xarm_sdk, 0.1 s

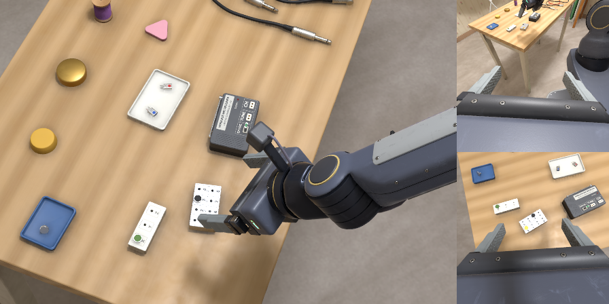R 314 -493 109, 33 -54 -78, -85 -53 0, 100. L 392 31 227, -18 -87 -46, -96 25 -9, 110. Camera 552 -111 1045, -24 -41 -88, -91 41 6
right.set_servo_cartesian([314.4, -492.6, 108.6, 179.8, -39.1, -58.1])
right.set_gripper_position(775)
left.set_servo_cartesian([392.1, 31.4, 227.1, -168.7, -62.1, -114.5])
left.set_gripper_position(850)

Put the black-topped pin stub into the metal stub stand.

right.set_servo_cartesian([310.4, -486.4, 116.0, 179.7, -38.8, -58.0])
right.set_gripper_position(850)
left.set_servo_cartesian([392.4, 31.4, 227.1, -168.6, -62.0, -114.6])
